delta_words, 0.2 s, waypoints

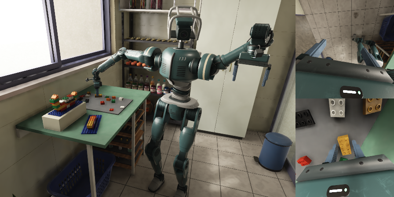R -443 641 1667, 0 100 1, -24 -1 97, 44. L 461 229 827, 0 100 0, -83 0 56, 110. Base. Camera 679, 1 37 93, 100 -4 0

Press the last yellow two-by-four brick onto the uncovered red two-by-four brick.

R down 9 tipaway 0 L right 0 B500500500
